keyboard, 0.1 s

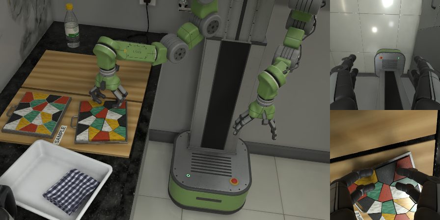R -162 942 1093, 0 100 0, 95 0 -30, 45, tips 18 -31 130, 18 30 131, -18 30 131, -18 -30 130. L 412 952 982, 0 100 0, -99 0 11, 126, tips 18 74 147, 18 -74 147, -18 -74 147, -18 74 147. Base. Camera 978, 4 66 75, 100 -7 0

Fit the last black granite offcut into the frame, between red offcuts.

R> a4 r6 w11 e2 z4 thumb 0 -1 0 index 0 1 0 middle 0 1 0 ring 0 -1 -1
